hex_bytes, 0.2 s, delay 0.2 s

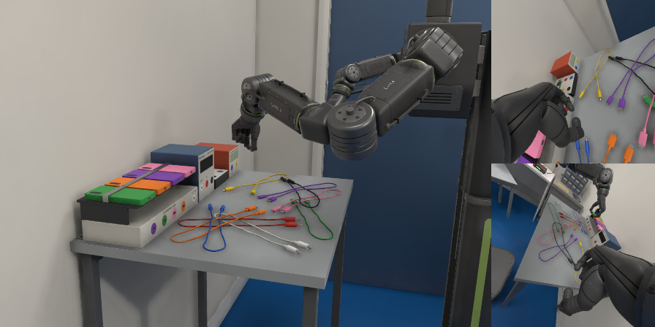R 311 266 1616, 1 100 -4, -67 -2 -74, 22, tips 13 15 90, 14 62 91, 5 36 62, -8 34 56, -18 33 50. L 14 273 1255, 0 100 0, 34 0 -94, 6, tips 15 -26 91, 15 -52 92, 5 -37 62, -8 -34 55, -18 -33 50. Base. Camera 1255, 0 24 97, 100 -1 0

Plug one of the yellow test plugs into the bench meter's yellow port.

7EDA8C9017DE823ABAE70800800800800800800800800800800800800800800800800800800800800800ECF800800800800800800800800800800800800800800800800800800
